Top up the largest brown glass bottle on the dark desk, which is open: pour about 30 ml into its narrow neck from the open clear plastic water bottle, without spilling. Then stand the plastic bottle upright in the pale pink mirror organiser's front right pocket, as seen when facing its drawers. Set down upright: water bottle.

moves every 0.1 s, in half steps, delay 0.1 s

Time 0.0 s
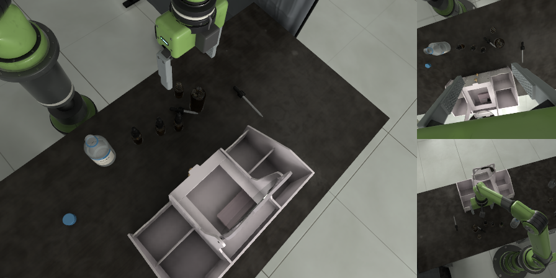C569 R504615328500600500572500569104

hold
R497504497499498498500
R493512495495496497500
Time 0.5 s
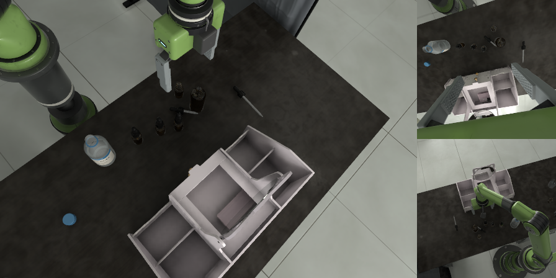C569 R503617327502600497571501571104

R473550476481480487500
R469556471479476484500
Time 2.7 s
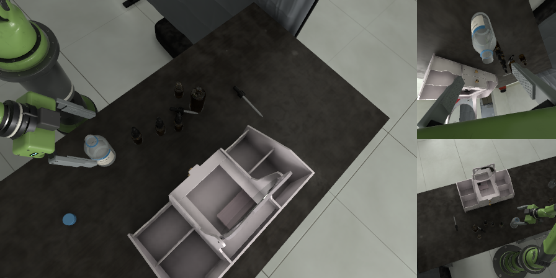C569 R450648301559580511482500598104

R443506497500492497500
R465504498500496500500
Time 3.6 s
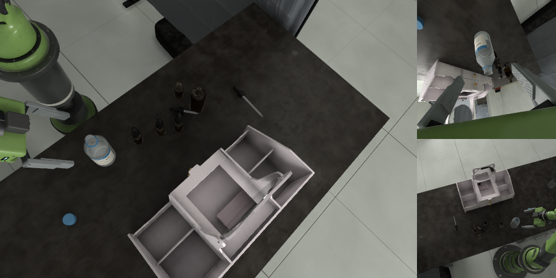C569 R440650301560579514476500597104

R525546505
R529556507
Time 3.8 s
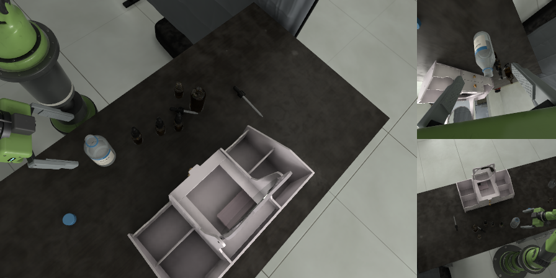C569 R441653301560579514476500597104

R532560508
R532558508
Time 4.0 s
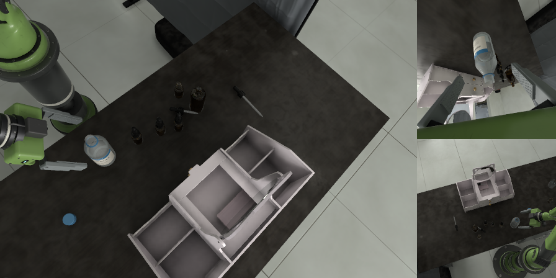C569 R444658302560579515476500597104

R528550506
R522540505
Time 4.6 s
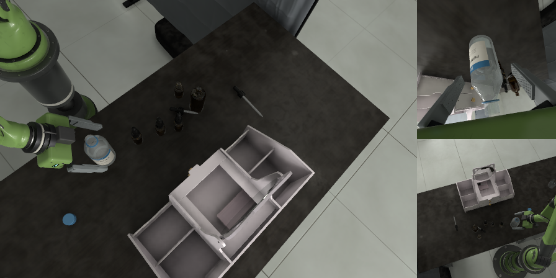C569 R452672304560579515476500597098

hold
hold
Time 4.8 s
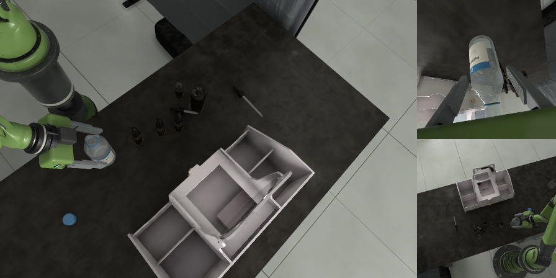C569 R452672304560579515476500597080

R500500500500500500471
hold
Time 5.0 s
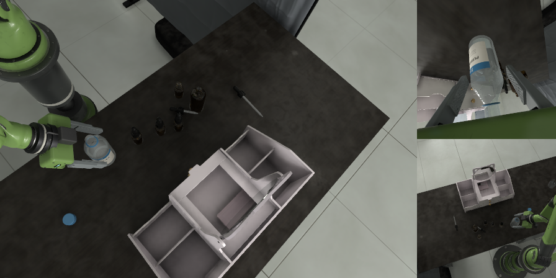C569 R452672304560579515476500597080

hold
hold
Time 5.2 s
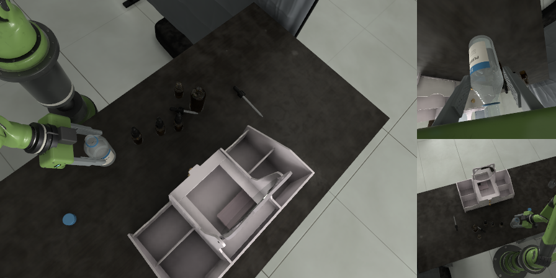C569 R452672304560579515476500597060

hold
hold
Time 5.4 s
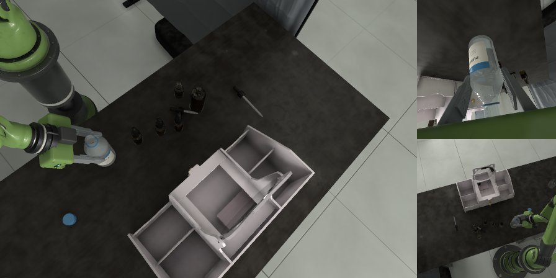C569 R452672304560579515476500597057

R500498500500500500491
R500494500
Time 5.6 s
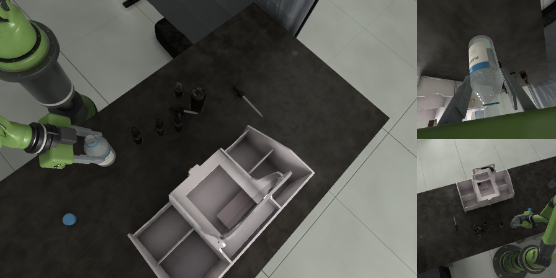C569 R452672304560579515476500597057

R500486500
R500474500
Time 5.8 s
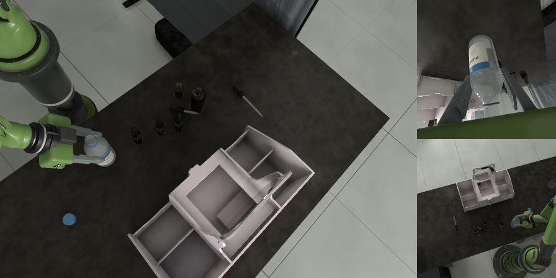C569 R452672304560579515476500597057

R500462500
R500458500
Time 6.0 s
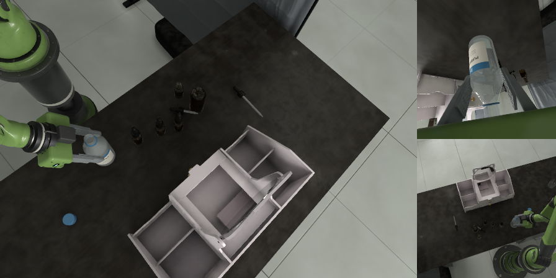C569 R452670304559579515476500597057

R500460500
R500476500
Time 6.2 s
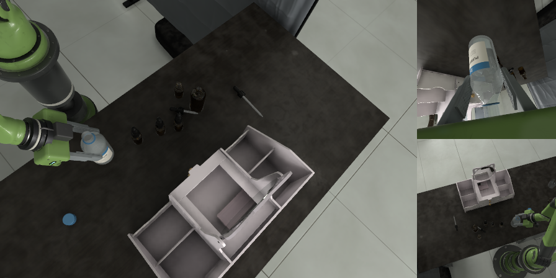C569 R452665304559579515476500597057

hold
hold
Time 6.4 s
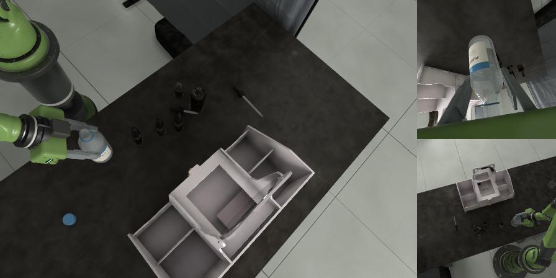C569 R452662304559579515476500597057

R502498506503500500500
R503496513510502502500
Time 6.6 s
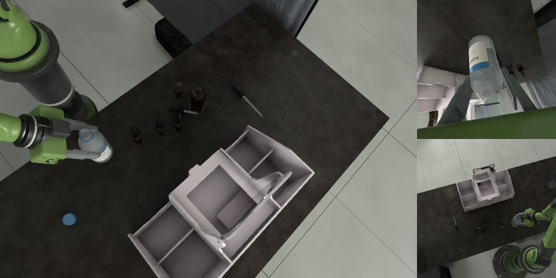C569 R452662304560579515476500597057

R507496525518506506500
R511494535523508507500
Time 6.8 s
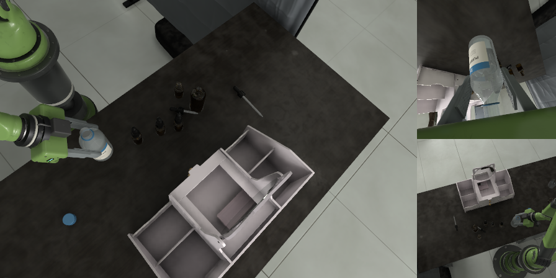C569 R452662305559579517477497597057

R515492547529510510500
R519490552533512512500
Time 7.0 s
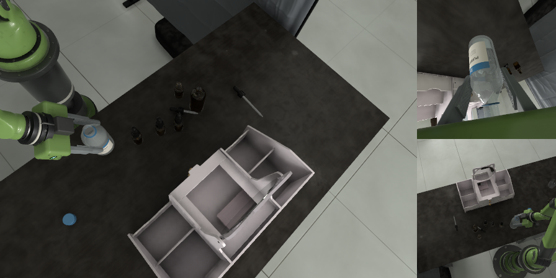C569 R453662309557579521480488597057

R523490554534512511500
R526488554534512511500
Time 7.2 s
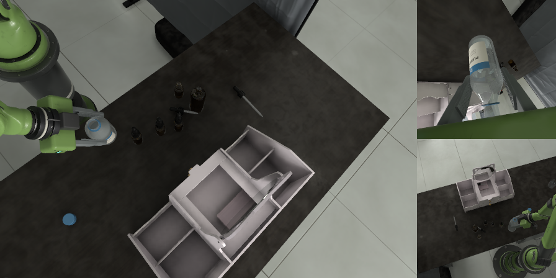C569 R455661314555579528485476596057

R533488556534514511500
R538488557533516512500
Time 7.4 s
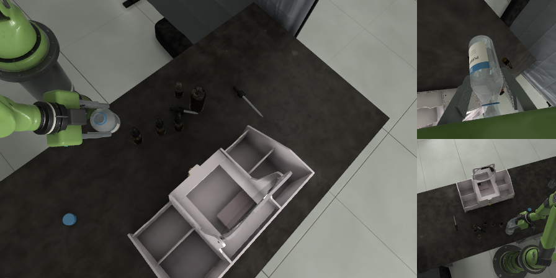C569 R458660320553577535490464593057

R545488559534516511500
R551486559534518511500
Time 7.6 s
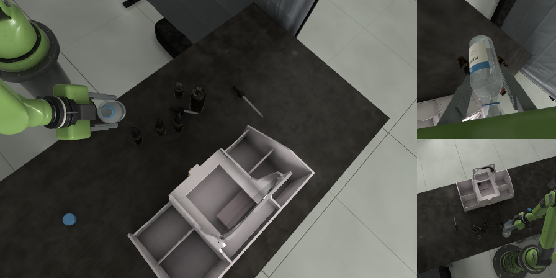C569 R462659325552575541497453588057

R554488557532518510500
R557490557532518510500
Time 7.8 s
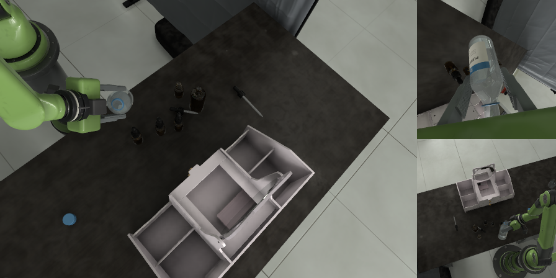C569 R467657332551572547504443582057

R559492557532520510500
R562494558532520510500
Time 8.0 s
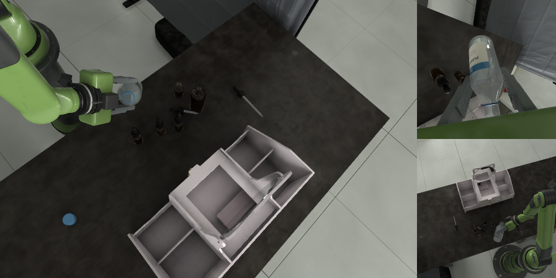C569 R473656338551568552512435575057

R567496557530520509500
R571498556533520509500
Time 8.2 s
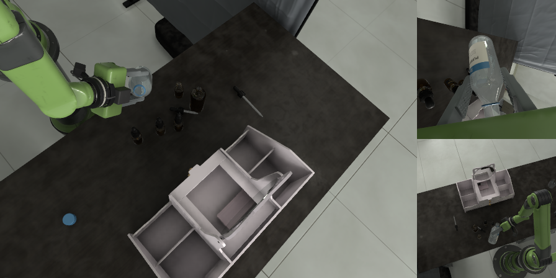C569 R479656344552565555520428566057

R574502553533522509500
R580506551530522509500
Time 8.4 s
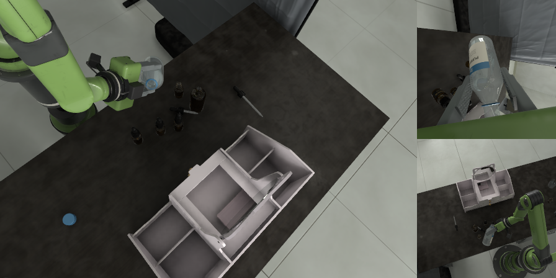C569 R486656350554560559527421556057

R587512548530522509500
R594516542529520507500
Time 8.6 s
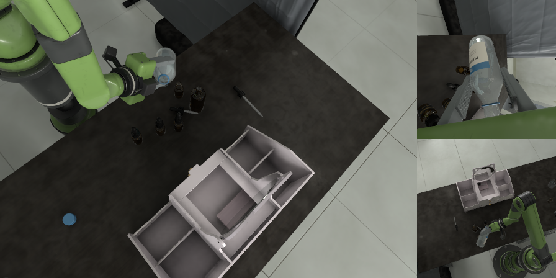C569 R494656356557556561534417544057

R588520529523518507500
R578520519518514503500
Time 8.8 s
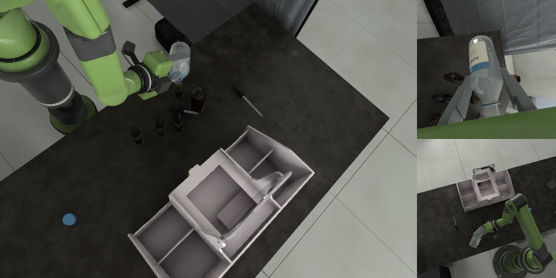C569 R503658361559551562540414533057

R556516509513510503500
R535510502506506501500
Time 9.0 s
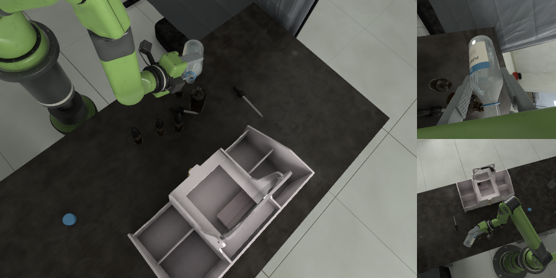C569 R511660363561548563543413525057

R520506499503504500500
R513504500
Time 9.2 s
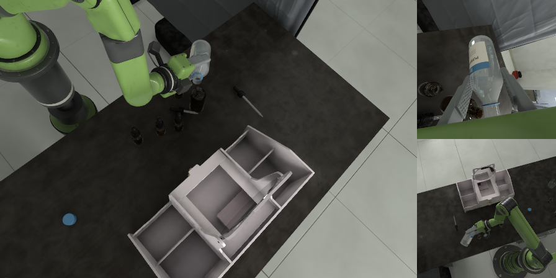C569 R515662364562547562544413522057

hold
hold
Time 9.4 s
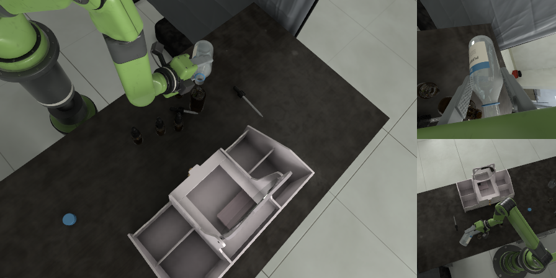C569 R517662364563547562545413521057

hold
hold
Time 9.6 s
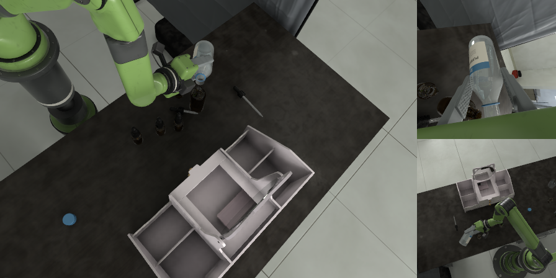C569 R517662364563547562545413521057

hold
hold
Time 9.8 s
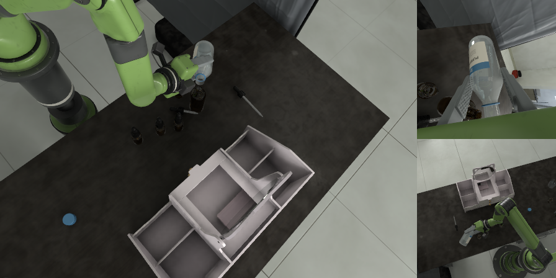C569 R517662364563547562545413521057

hold
hold
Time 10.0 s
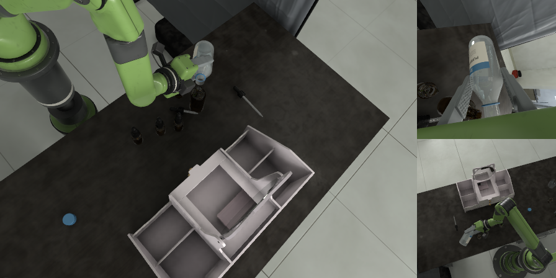C569 R517662364563547562545413521057

hold
R500504500504500499500
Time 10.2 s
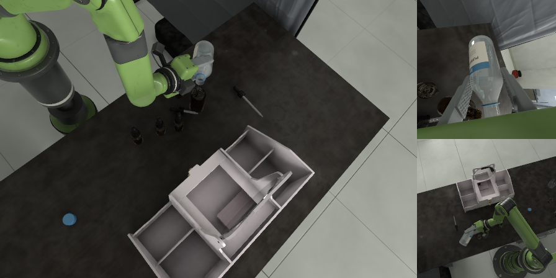C569 R517662364563547562545413521057

R501508502507500499500
R501508502510502500500
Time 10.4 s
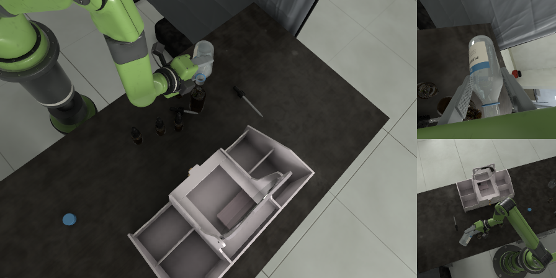C569 R517663364563546563544413520057

R501506502510502500500
R500504500509500498500
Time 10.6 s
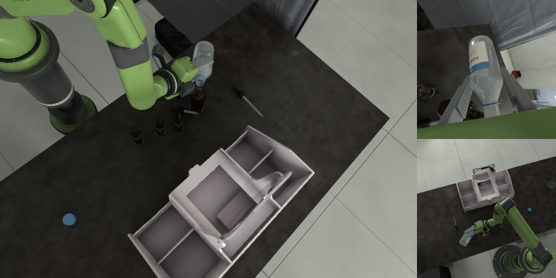C569 R517664364563544564544412517057

R500500500509500498500
R500496500509500498500
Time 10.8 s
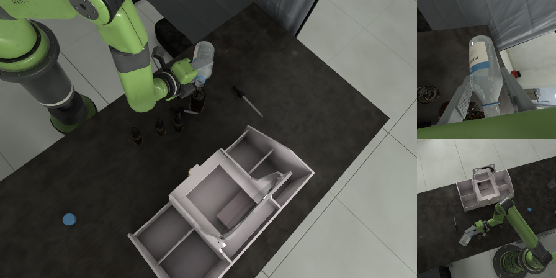C569 R517664364563542565544411514057

R500494500507500499500
R501494502507500499500
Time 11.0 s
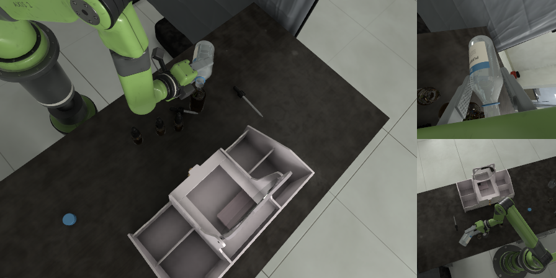C569 R517664364564540566544411512057

R501496502507500499500
R501496502
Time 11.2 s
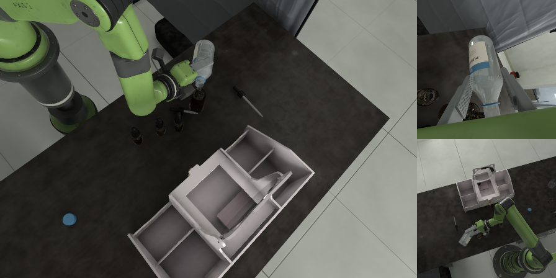C569 R517663364564538567544411510057

R500496500504500499500
hold
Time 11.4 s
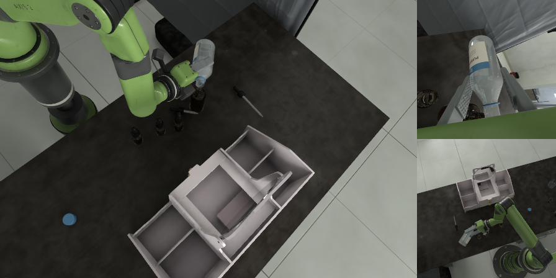C569 R517663364564537568543410508057

R498498501503500500500
hold
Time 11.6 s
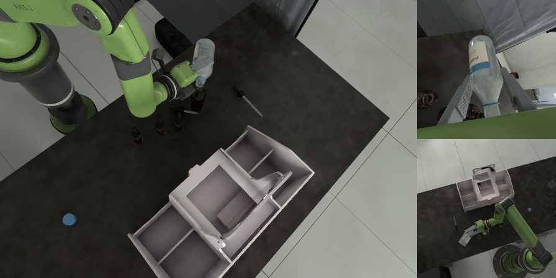C569 R517663364564536568543410507057

hold
R500500500502500499500
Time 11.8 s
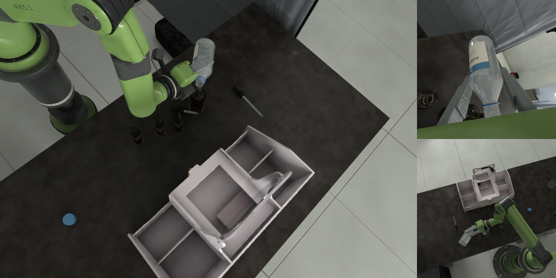C569 R517663365564536568544410507057

hold
hold
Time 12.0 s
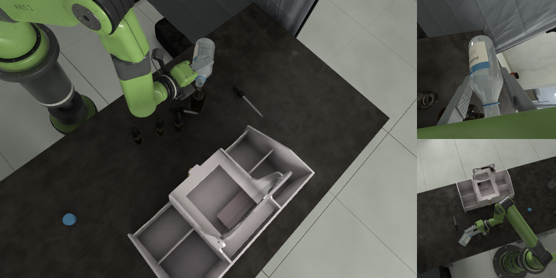C569 R517663365564536568543410506057

R500498500
hold
